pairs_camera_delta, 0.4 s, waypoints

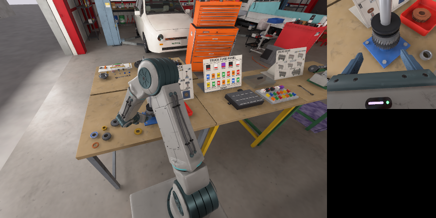R -135 43 841, 27 -3 96, 94 24 -25, 90. Camera 723, 0 -72 -69

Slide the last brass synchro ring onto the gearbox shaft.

position x=-44 y=+83 z=-3 rotation rx=+0.1 ry=-4.0 rz=-3.9 grip=-17
